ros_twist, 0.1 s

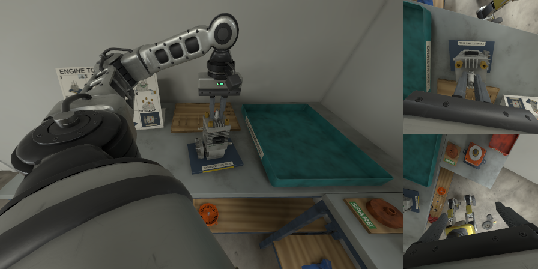R 347 -208 420, 0 0 -100, 0 -100 0, 110. L 346 326 203, 1 0 -100, -80 60 0, 18. Base. Head 53 42. Camera 92 67 442, 45 59 -67, 80 -60 0

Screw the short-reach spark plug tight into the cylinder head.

right_twist: {linear: {x: 0.000, y: 0.000, z: 0.000}, angular: {x: 0.00, y: 0.00, z: 0.00}}
right_gripper: {position: 0.110}
left_twist: {linear: {x: 0.000, y: 0.000, z: 0.000}, angular: {x: -0.01, y: 0.00, z: -1.14}}
left_gripper: {position: 0.008}
cmd_vel: {linear: {x: 0.000, y: 0.000}, angular: {z: 0.00}}
head: {pan: 0.00, tilt: 0.00}
